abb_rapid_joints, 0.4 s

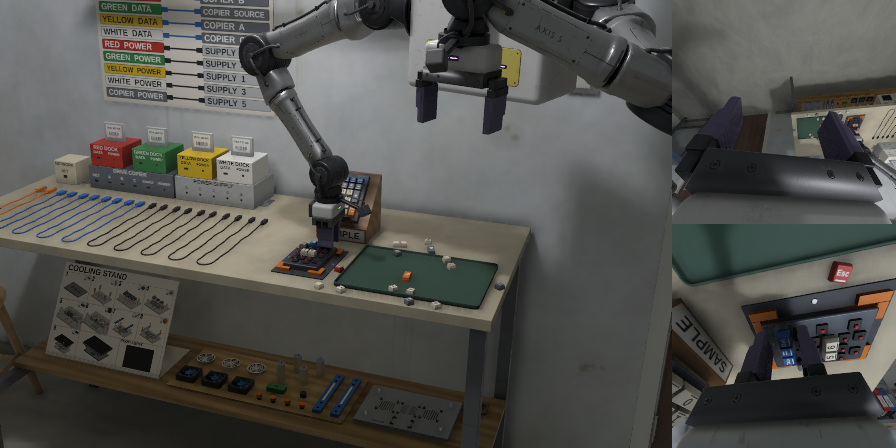R joints 5 73 -95 115 -1 -41 -16, 39 -392 50, 0 0 -100, 95 31 0, 33. L joints 77 41 -58 102 85 -115 57, 523 225 538, 0 0 -100, 0 -100 0, 94. Torso joints 587. Base. Camera 1516 783 800, -74 -58 -35, -62 79 1
T_ROB_R: MoveAbsJ [4.5,73.2,-95.5,114.7,-0.9,-41.4,-15.6], vmax, fine, tool0;
T_ROB_R: g_MoveTo 32.8;
T_ROB_L: MoveAbsJ [77.3,40.6,-57.8,101.9,84.9,-115.1,57.4], vmax, fine, tool0;
T_ROB_L: g_MoveTo 94.0;
Set_torso [587.0];
Set_base [0.0,0.0,0.0];

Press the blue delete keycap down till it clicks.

T_ROB_R: MoveAbsJ [4.6,73.3,-95.4,114.8,-0.8,-41.4,-15.6], vmax, fine, tool0;
T_ROB_R: g_MoveTo 21.8;
